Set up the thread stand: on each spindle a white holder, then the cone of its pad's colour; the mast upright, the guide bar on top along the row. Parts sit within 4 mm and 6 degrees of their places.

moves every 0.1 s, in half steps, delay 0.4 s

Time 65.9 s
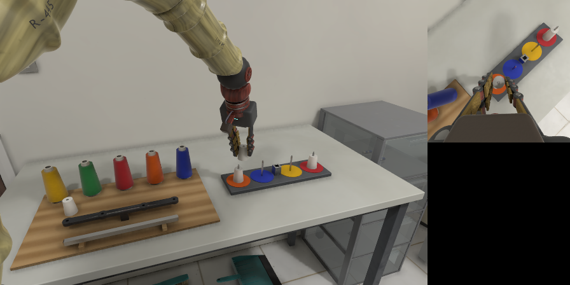C526 R524596433515593535590501457030e467481327

R593488522502514499500
R582496521502508499500
R564504515500504497500
R540512508
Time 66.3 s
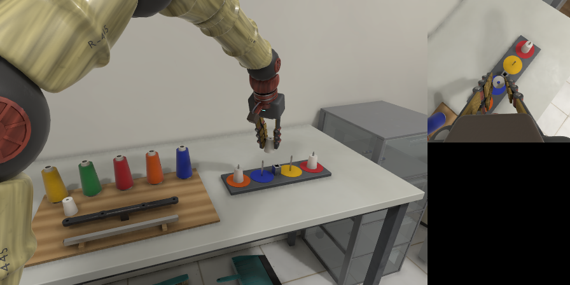C526 R547593439520593532583501444030e477488335

R521510504
R507508499502500499500
R502502499
R499502498
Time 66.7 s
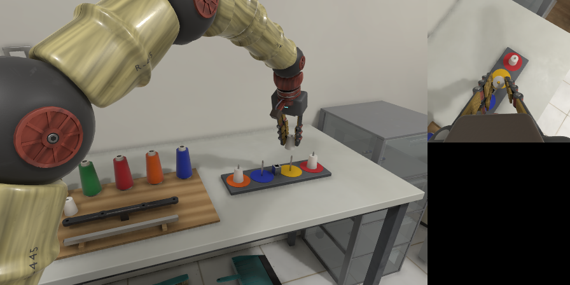C526 R563594444522593530580501440030e487496342

hold
R497498497
hold
hold
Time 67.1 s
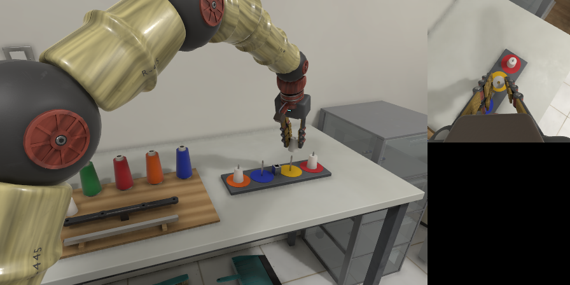C526 R565596444523592531580500440030e489499343

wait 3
R496494498
hold
hold
R499496496
hold
